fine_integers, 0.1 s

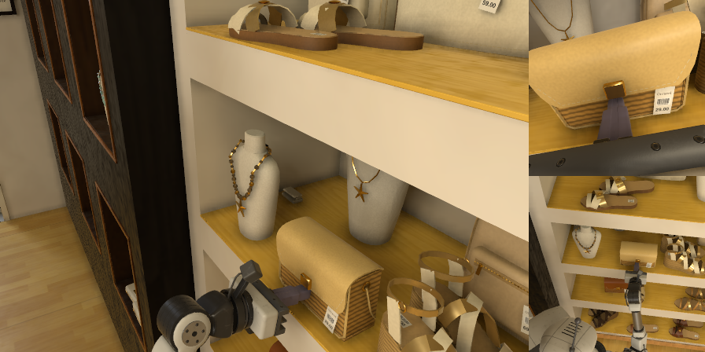R 730 282 42, 68 71 -19, 73 -69 1, 0. Camera 813 -326 555, -22 88 -42, 97 24 0
72975,28197,4250,-19281,-8344,-15964,0

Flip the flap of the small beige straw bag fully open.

72512,27568,5551,-19285,-8344,-15960,0
